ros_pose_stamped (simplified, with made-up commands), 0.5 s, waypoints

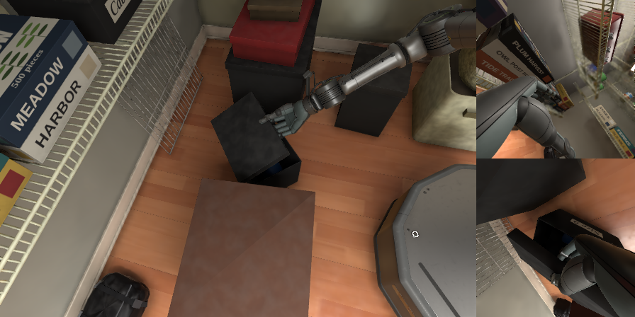R 393 -700 269, 98 -21 -5, -8 -16 -98, 0, tips 16 49 146, 24 69 147, 2 65 148, -14 61 142, -32 74 129. L 423 333 567, 62 -77 12, -78 -63 1, 114, tips 18 13 147, 25 -124 148, 5 -125 149, -15 -125 145, -33 -123 122. Camera 638 -150 1138, -10 -46 -88, -91 40 -10
right_pose: {position: {x: 0.3932, y: -0.7004, z: 0.2692}, orientation: {x: -0.501, y: 0.522, z: -0.572, w: 0.386}}
right_gripper: {position: 0.0004}
right_thumb: {thumb_x: 0.0157, thumb_y: 0.0489, thumb_z: 0.1458}
right_index: {index_x: 0.0242, index_y: 0.0691, index_z: 0.1471}
right_middle: {middle_x: 0.0021, middle_y: 0.0652, middle_z: 0.1477}
right_ring: {ring_x: -0.0145, ring_y: 0.0612, ring_z: 0.1418}
right_little: {little_x: -0.0322, little_y: 0.0739, little_z: 0.1294}
left_pose: {position: {x: 0.4234, y: 0.3328, z: 0.5673}, orientation: {x: 0.601, y: -0.284, z: 0.673, w: 0.324}}
left_gripper: {position: 0.1142}
left_thumb: {thumb_x: 0.0179, thumb_y: 0.0126, thumb_z: 0.1470}
left_index: {index_x: 0.0251, index_y: -0.1241, index_z: 0.1484}
left_middle: {middle_x: 0.0047, middle_y: -0.1245, middle_z: 0.1491}
left_ring: {ring_x: -0.0149, ring_y: -0.1253, ring_z: 0.1447}
left_little: {little_x: -0.0334, little_y: -0.1230, little_z: 0.1224}

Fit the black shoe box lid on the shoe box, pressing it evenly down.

right_pose: {position: {x: 0.3933, y: -0.7006, z: 0.2702}, orientation: {x: -0.500, y: 0.521, z: -0.573, w: 0.387}}
right_gripper: {position: 0.0000}
right_thumb: {thumb_x: 0.0168, thumb_y: 0.0800, thumb_z: 0.1300}
right_index: {index_x: 0.0240, index_y: 0.0625, index_z: 0.1446}
right_middle: {middle_x: 0.0061, middle_y: 0.0459, middle_z: 0.1376}
right_ring: {ring_x: -0.0142, ring_y: 0.0590, ring_z: 0.1410}
right_little: {little_x: -0.0325, little_y: 0.0743, little_z: 0.1294}
left_pose: {position: {x: 0.4237, y: 0.3326, z: 0.5275}, orientation: {x: 0.601, y: -0.285, z: 0.673, w: 0.324}}
